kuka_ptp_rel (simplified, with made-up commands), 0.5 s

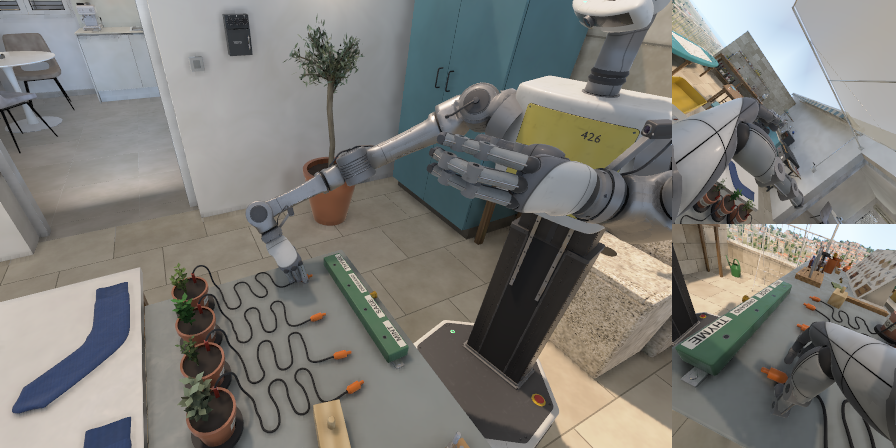R joints 33 47 -27 38 -85 92 85, 549 -430 22, -31 6 -95, 18 98 0, 21, tips 15 25 122, 17 77 123, 6 47 80, -11 43 72. L joints 54 57 -24 126 -143 33 -45, 571 26 614, 13 -98 12, -98 -15 -15, 104, tips 9 10 133, 25 -112 135, 7 -113 135, -11 -113 131. Torso joints 775. Base. Camera 960 249 777, -51 -64 -58, -79 62 2

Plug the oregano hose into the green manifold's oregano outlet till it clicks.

R: PTP_REL {A1 0.05, A2 -1.34, A3 -0.64, A4 -2.96, A5 -0.26, A6 -1.08, A7 -2.39}
R: GRIP(21.1)
L: PTP_REL {A1 0.06, A2 -0.04, A3 -0.10, A4 -0.14, A5 0.02, A6 -0.06, A7 -0.05}
